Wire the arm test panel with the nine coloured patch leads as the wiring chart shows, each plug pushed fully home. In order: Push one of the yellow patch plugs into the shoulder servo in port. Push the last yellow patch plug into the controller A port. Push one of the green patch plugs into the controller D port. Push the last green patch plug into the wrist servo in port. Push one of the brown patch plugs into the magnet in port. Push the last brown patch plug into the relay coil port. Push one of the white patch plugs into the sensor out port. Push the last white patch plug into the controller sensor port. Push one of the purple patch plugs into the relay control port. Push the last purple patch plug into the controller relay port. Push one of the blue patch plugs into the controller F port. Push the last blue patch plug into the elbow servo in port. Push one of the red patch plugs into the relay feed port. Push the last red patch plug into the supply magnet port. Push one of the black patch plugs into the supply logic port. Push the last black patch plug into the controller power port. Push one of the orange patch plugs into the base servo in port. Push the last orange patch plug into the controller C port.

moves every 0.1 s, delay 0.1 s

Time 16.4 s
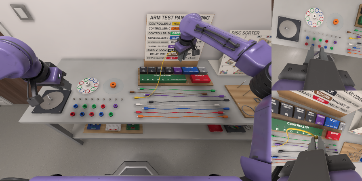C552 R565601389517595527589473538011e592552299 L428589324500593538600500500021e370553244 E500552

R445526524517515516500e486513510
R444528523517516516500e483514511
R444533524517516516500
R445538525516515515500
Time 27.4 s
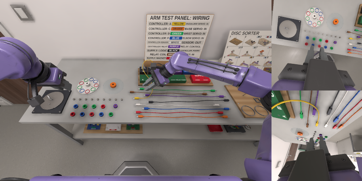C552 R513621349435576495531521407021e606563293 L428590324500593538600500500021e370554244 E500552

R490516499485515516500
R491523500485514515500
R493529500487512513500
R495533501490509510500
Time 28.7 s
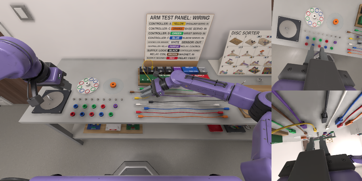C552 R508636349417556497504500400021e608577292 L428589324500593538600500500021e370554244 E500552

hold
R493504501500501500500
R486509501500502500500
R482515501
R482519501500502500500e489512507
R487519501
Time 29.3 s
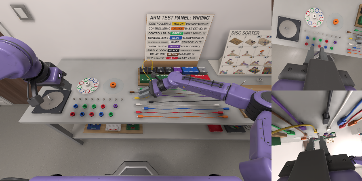C552 R505638349417556498503500400021e606578294 L428589324500593538600500500021e370554244 E500552

R492519500
R496515501
R499512500
R499508500
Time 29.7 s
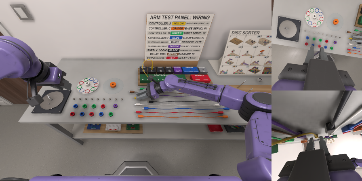C552 R502643350417556498502500400021e603581295 L428589324500593538600500500021e370553244 E500552

hold
hold
R500500500500500500479
hold
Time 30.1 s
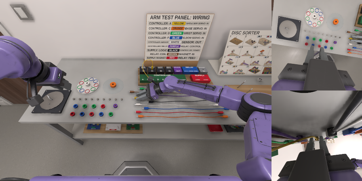C552 R502645350417556498502500400021e603583296 L428589324500593538600500500021e370553244 E500552

hold
hold
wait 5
R501486501501499500500
R501471502502498498500
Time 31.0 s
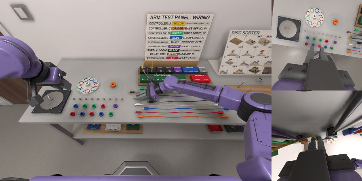C552 R502645350417556498502500400011e603583296 L428589324500593538600500500021e370553244 E500552

R502451505505495495500e502469501
R503439507508492492500e500460502 Le500497500
R504432511511489489500e495455503
R505431513513487487500e491455504
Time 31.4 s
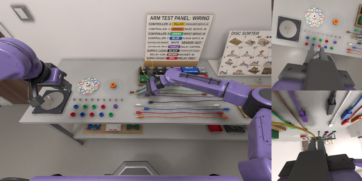C552 R503632351420560498507505400011e603577296 L428590324500593537600500500021e370554244 E500552

R505433515515485485500e485455505
R505438516516485484500e482458505
R505443516516484483500e478461505
R505447516516484483500e477465504
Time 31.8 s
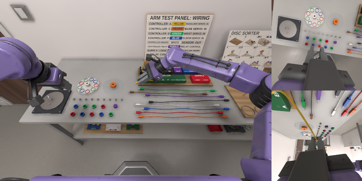C552 R504612356430572496523518404011e600563297 L428590324500593538600500500021e370553244 E500552

R505450516516484484500
R505453516516484484500
R505457516516485484500
R505460516516485484500
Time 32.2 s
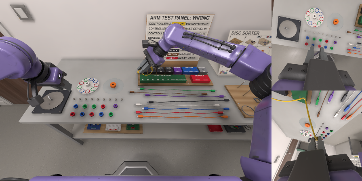C552 R506597360444583499543528414011e593552298 L428590324500593538600500500021e370553244 E500552

R505464517516485484500
R506467517516484484500e475482502
R506471517516484484500
R506474517516484484500
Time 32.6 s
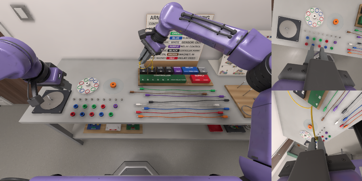C552 R507586365458590505560532427011e585545299 L428590324500593538600500500021e370553244 E500552

R506479518517484484500
R505483518517484484500
R506488518517485484500
R506493517516485484500
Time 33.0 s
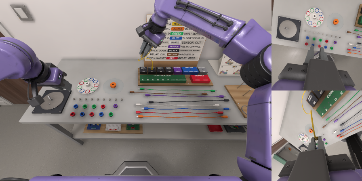C552 R509580371471595515577532445011e579541299 L428590324500593538600500500021e370553244 E500552

R506501517516485484500
R506507517516484484500
R506516516516484484500e500504502
R505524514517484484500e503507504
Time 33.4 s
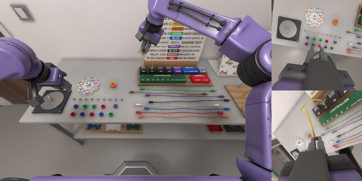C552 R511580376483595527589526463011e575539299 L428590324500593538600500500021e370553244 E500552

R504535513517484484500e507510504
R504546511517484484500e509512504
R503558510515485485500e508516506
R503567509514486486500e506519507
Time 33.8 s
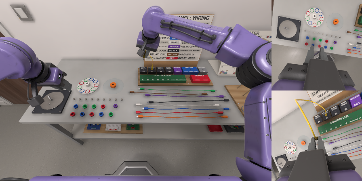C552 R512591380493591542597515482011e577542300 L428590324500593538600500500021e370553244 E500552

R501573508512488488500e502523509
R500574508511490490500e499526510
R500569508508492492500e496527510
R500562509506494495500e493528511
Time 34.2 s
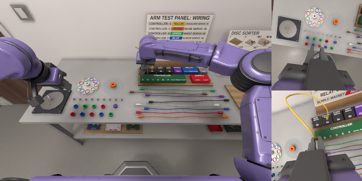C552 R513612383499585552600504495011e578548302 L428590324500593538600500500021e370553244 E500552

R500551509
R500540508502498499500
R500526506
R500514503
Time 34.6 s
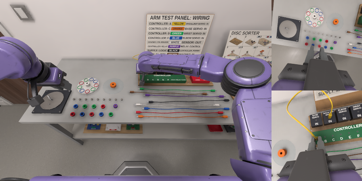C552 R512627385500583556600501500011e576556305 L428590324500593538600500500021e370553244 E500552

hold
hold
hold
hold
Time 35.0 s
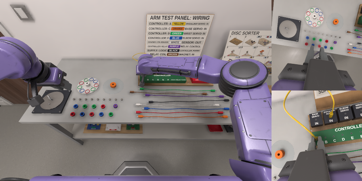C552 R512630386500583556600501500011e575557305 L428590324500593538600500500021e370553244 E500552

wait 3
R500501500
R500503500
R499505500
R499506500
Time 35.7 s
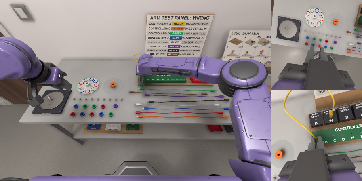C552 R512630386500583556600501500011e575557305 L428590324500593538600500500021e370553244 E500552

R499506500
R500506500
R500506500
R500507500
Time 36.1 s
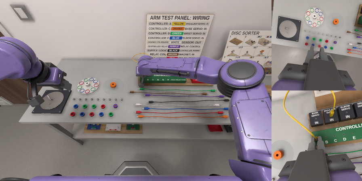C552 R512632386500583556600501500011e574558306 L428590324500593538600500500021e370553244 E500552

R500507499
R500509500
R500510500
R500511500
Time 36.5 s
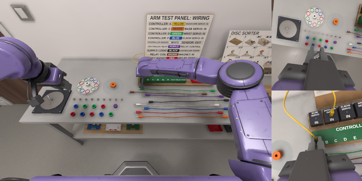C551 R512633386500583556600501500011e574559306 L428590324500593538600500500021e370553244 E500552

R500510500
R500511500
R500513500
R500514500
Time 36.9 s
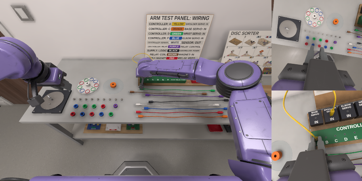C551 R512634387500582557600501500011e573559307 L428589324500593538600500500021e370554245 E500552

R500516500e499510502
R500514500
R500516500
R500518500
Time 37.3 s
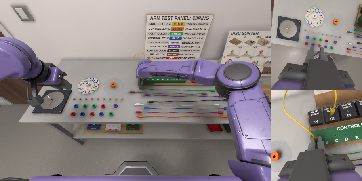C551 R512635387500582558600500500011e573560307 L428589324500593538600500500021e370554245 E500552

R500502502499500500500
R500502501498500500500
hold
hold
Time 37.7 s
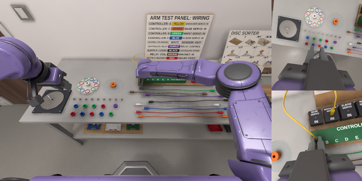C551 R512635386500582557600500500011e573560306 L428589324500593538600500500021e370553244 E500552

hold
hold
R500501500499500500510
hold
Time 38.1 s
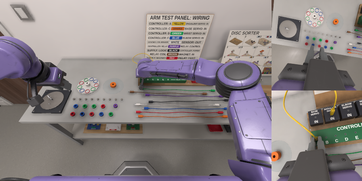C551 R512635386500582557600500500011e573559306 L428589324500593538600500500021e370553244 E500552

R500500500
hold
hold
R500498498
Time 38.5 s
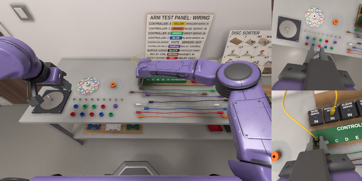C552 R512635386500583556600500500021e573559306 L428589324500593538600500500021e370553244 E500552

R500489492
R500478484499500500500
R501464472498502502500e518474490
R501456462495505504500e522469486
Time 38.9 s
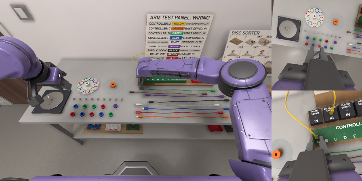C552 R512632383500583556600500500021e574557305 L428589324500593537600500500021e370553244 E500552

R501460456492509508500e524471485
R501469454488512511500e522476486
R501482455486515513500e521484488
R501490458485516514500
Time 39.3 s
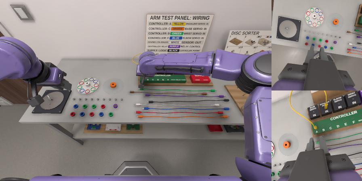C552 R513620371498587550599508491021e581549302 L428590324500593538600500500021e370553244 E500552

R501496461484517515500
R501499463484517515500
R501502465484517515500
R501504466484517515500e521503492
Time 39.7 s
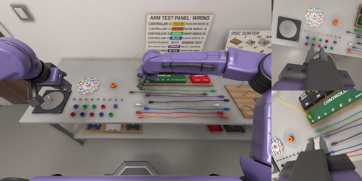C552 R513619360491593537594520472021e587546299 L428590324500593538600500500021e370554244 E500552

R502505468484517516500
R502506469484517516500
R502506471485517515500
R502507473485516515500
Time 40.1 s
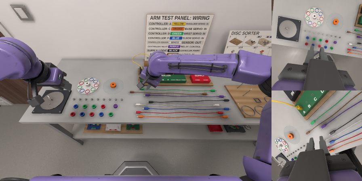C552 R513620350482595524583528453021e593547296 L428590324500593537600500500021e370554244 E500552

R502507475485516515500
R502508476485516515500
R502509478484517515500e522515491
R502509481484517515500
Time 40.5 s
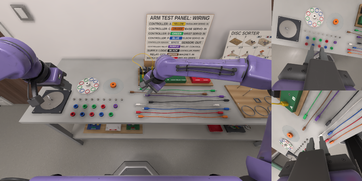C552 R514623342470594514569531435021e599549293 L428590324500593538600500500021e370553244 E500552

R502510485485517515500
R502510490485516515500 L500500500
R502510497485516515500
R503511503485516515500
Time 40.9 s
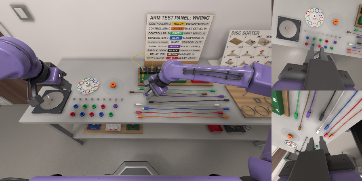C552 R515625338457590505552529420021e605554291 L428589324500593538600500500021e370553244 E500552

R503511512485517515500
R504512519485517515500
R504513528485517515500e503529504
R503513535485516516500
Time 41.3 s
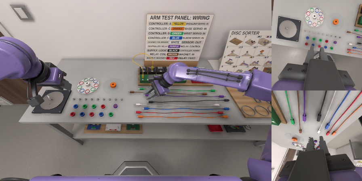C552 R515629341444583500533522408021e609560290 L428589324500593538600500500021e370553244 E500552

R504513543486516515500
R504513548486516515500
R503512550488515513500
R503511548489514512500
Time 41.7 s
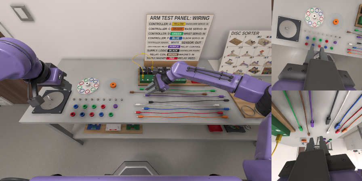C552 R516633354432573498515510402021e607569293 L428590324500593538600500500021e370554244 E500552

R502509542491511510500
R502507535493509508500e483521510
R501505524496506506500
hold
